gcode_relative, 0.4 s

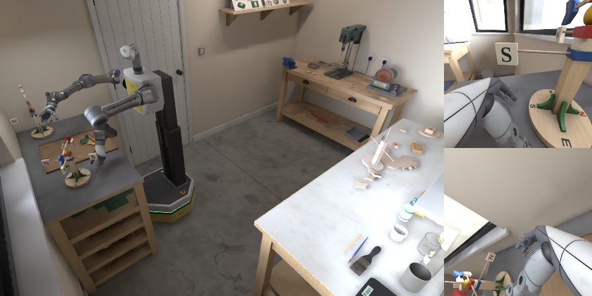R 675 -196 1144, -3 96 -28, 92 -8 -39, 76, tips 11 5 134, 26 96 135, 7 97 136, -11 43 71. L 565 169 917, 57 -1 -82, -1 -100 1, 60, tips 10 1 134, 16 -103 135, 7 -47 80, -11 -43 71. Base. Camera 797 1778 2081, -53 -61 -59, -76 65 0

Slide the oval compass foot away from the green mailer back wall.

T1 G91 G1 X0.0 Y0.0 Z0.0 A0.0 B0.0 C0.0 S75.4
T2 G91 G1 X1.1 Y-0.6 Z-2.9 A0.2 B-0.4 C-0.5 S60.4
